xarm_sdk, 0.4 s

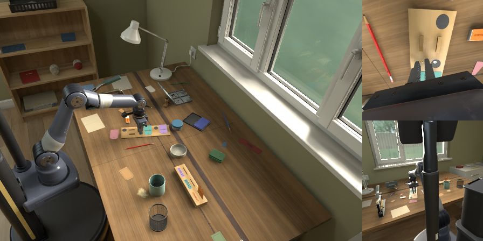R 566 -89 772, -1 0 -100, 17 99 -1, 14. Base. Camera -30 -1145 1929, 49 57 -66, 79 -62 5
arm.set_servo_cartesian([565.9, -88.6, 771.7, -179.7, -0.5, 170.3])
arm.set_gripper_position(106)
base.move(0.0, 0.0, 0.0)

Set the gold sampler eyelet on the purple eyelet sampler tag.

arm.set_servo_cartesian([565.4, -88.4, 770.6, -179.7, -0.4, 170.3])
arm.set_gripper_position(52)
base.move(0.0, 0.1, 0.0)
